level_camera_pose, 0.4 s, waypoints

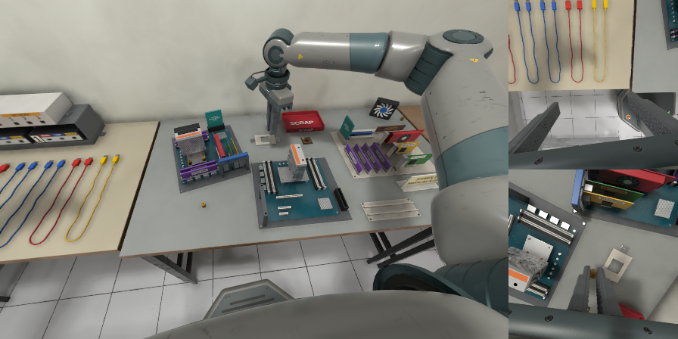R 63 448 535, 0 100 2, -41 -2 91, 12. L -555 257 190, 0 100 0, 97 0 23, 128. Base. Head -12 52. Camera 564, 0 79 62, 100 0 0
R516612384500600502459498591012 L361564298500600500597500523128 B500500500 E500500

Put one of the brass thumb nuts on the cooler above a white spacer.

R523616359500600500452500588000
